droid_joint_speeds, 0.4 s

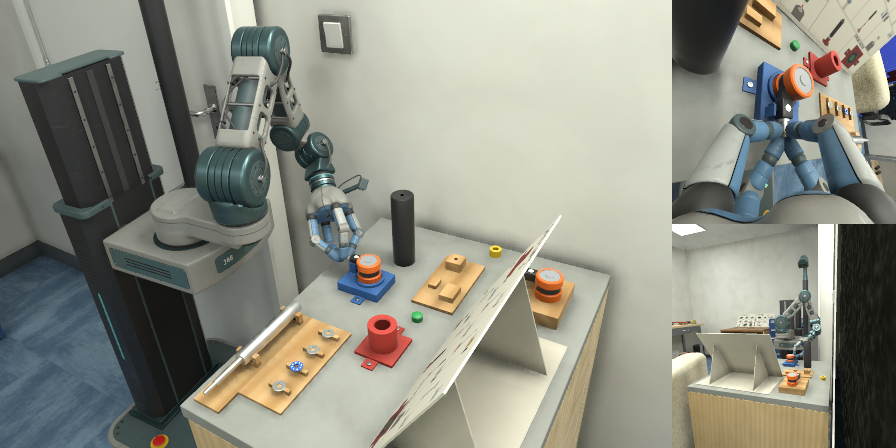R joints 1 -99 36 133 41 49 -158, 371 126 48, 53 -56 -64, -63 -76 15, 6, tips 0 -15 156, 16 0 156, 0 10 153, -9 0 153. Torso joints 507. Base. Camera 916 -740 744, -46 72 -52, 87 49 -9

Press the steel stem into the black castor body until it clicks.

[-0.02, -0.02, -0.02, 0.00, -0.01, 0.04, 0.02, 0.94, 0.000, -0.025, 0.007, 0.037, 0.000, 0.015, 0.000, 0.029, 0.013, -0.029, 0.000, 0.012, 0.000, 0.000, 0.000, 0.000]
